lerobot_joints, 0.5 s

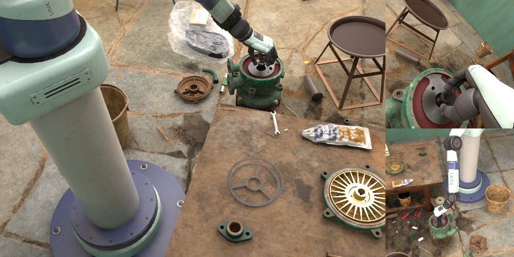R joints -4 118 38 28 65 -45 -65, 683 75 321, 4 -6 -100, 77 -63 7, 28, tips 15 25 125, 23 68 126, 6 69 125, -10 40 66, -21 39 59. Camera -54 -648 1187, 32 55 -77, 82 -57 -6
{"j1.pos": -3.9, "j2.pos": 118.1, "j3.pos": 38.1, "j4.pos": 27.9, "j5.pos": 64.9, "j6.pos": -44.9, "j7.pos": -65.3, "grip.pos": 30, "thumb_x.pos": 15.3, "thumb_y.pos": 25.0, "thumb_z.pos": 124.6, "index_x.pos": 23.3, "index_y.pos": 68.4, "index_z.pos": 125.7, "middle_x.pos": 6.3, "middle_y.pos": 68.6, "middle_z.pos": 125.4, "ring_x.pos": -9.9, "ring_y.pos": 40.0, "ring_z.pos": 66.2, "little_x.pos": -21.4, "little_y.pos": 38.6, "little_z.pos": 59.2}

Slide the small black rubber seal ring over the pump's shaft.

{"j1.pos": -4.9, "j2.pos": 118.0, "j3.pos": 35.3, "j4.pos": 27.1, "j5.pos": 67.9, "j6.pos": -44.0, "j7.pos": -65.0, "grip.pos": 18, "thumb_x.pos": 15.3, "thumb_y.pos": 31.2, "thumb_z.pos": 124.6, "index_x.pos": 23.3, "index_y.pos": 62.2, "index_z.pos": 125.7, "middle_x.pos": 6.3, "middle_y.pos": 63.5, "middle_z.pos": 125.4, "ring_x.pos": -10.0, "ring_y.pos": 40.0, "ring_z.pos": 65.7, "little_x.pos": -21.2, "little_y.pos": 38.7, "little_z.pos": 58.6}
